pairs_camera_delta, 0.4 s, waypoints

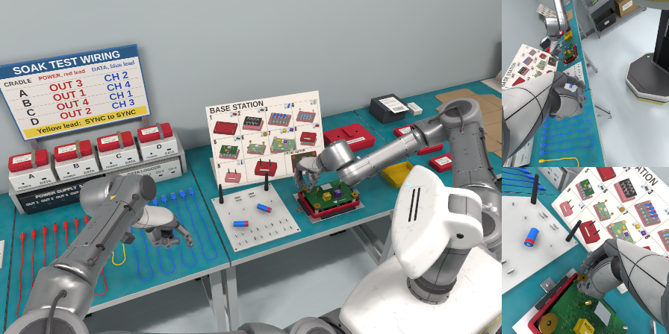R 188 71 1376, 3 76 64, -61 -50 62, 13, tips 16 35 134, 26 65 135, 6 64 135, -11 46 60. L -213 202 954, -11 81 58, -80 28 -53, 0, tips 27 -85 102, 31 -119 131, 6 -44 70, -11 -41 63. Base. Camera 998, -1 -76 -65

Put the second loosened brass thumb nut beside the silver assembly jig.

R: position x=+1 y=+0 z=+0 rotation rx=-1.4 ry=-31.1 rz=-25.4 grip=-12 thumb thumb_x=+0 thumb_y=+14 thumb_z=-4 index index_x=-1 index_y=-7 index_z=-2 middle middle_x=+0 middle_y=-7 middle_z=-3 ring ring_x=+0 ring_y=-1 ring_z=+1 | L: position x=+0 y=+1 z=-1 rotation rx=+0.1 ry=+0.2 rz=-0.3 thumb thumb_x=+0 thumb_y=+0 thumb_z=+0 index index_x=+0 index_y=+0 index_z=+0 middle middle_x=+1 middle_y=+0 middle_z=-1 ring ring_x=+0 ring_y=+1 ring_z=+1 | base forward=+0 left=+0 turn_left=+0.0
